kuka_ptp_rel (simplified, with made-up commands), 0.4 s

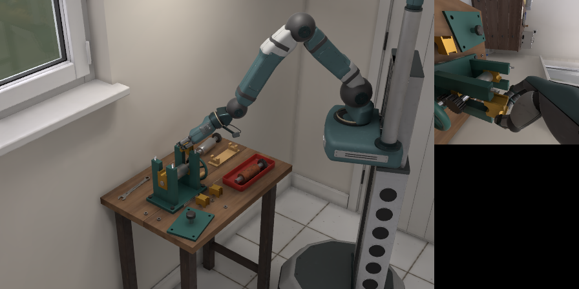R joints -20 36 115 -30 -63, 652 196 202, 70 -31 -64, 41 91 1, 22, tips 16 27 124, 24 64 126, 6 64 125. Torso joints 658. Base. Camera 168 1896 1266, 18 -84 -52, -98 -21 0

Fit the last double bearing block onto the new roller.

PTP_REL {A1 0.24, A2 3.88, A3 -1.52, A4 -0.91, A5 0.94}
GRIP(7.2)
